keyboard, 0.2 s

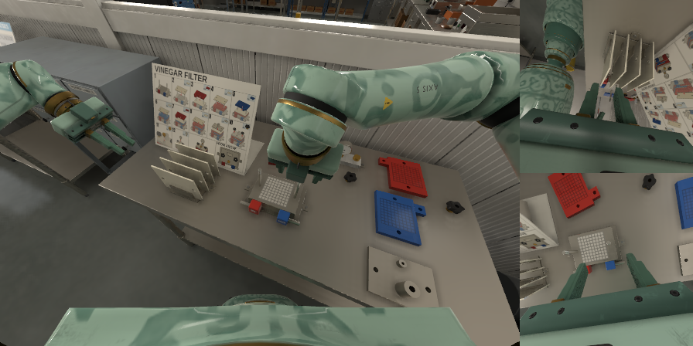R 85 300 234, 13 94 32, 93 0 -37, 66. L -365 323 344, 68 69 -23, 34 -2 94, 26. Base. Head 0 52. Camera 509, 0 79 61, 100 0 0

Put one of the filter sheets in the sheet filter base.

L> d6 f13 s1 e1
